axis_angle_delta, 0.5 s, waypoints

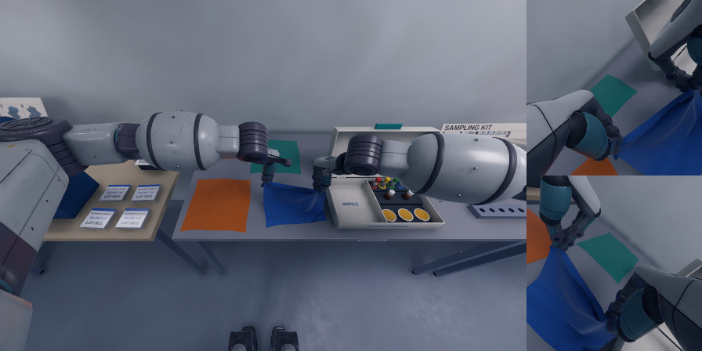R 529 -213 131, -14 -4 -99, 97 22 -15, 0, tips 21 46 153, 31 61 154, 6 60 154. L 560 -17 147, -12 4 -99, -94 30 13, 0, tips 21 -52 153, 30 -62 155, 5 -59 154. Base. Head 0 50. Camera 135 0 671, 64 0 -77, 0 -100 0

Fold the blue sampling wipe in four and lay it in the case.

right position: 4.9 0.0 -3.9; rotation: 0.23 -0.97 0.01 4.6; thumb: 0.4 3.1 -1.3; index: -0.3 -1.9 -0.9; middle: 0.1 -0.9 -0.6
left position: 5.2 0.1 -4.2; rotation: -0.31 -0.95 -0.01 4.1; gripper: 0.0; thumb: 0.4 -3.0 -1.4; index: -0.2 2.1 -1.0; middle: 0.1 0.8 -0.5
base: 0.0 0.0 0.0
head: -0.1 0.0
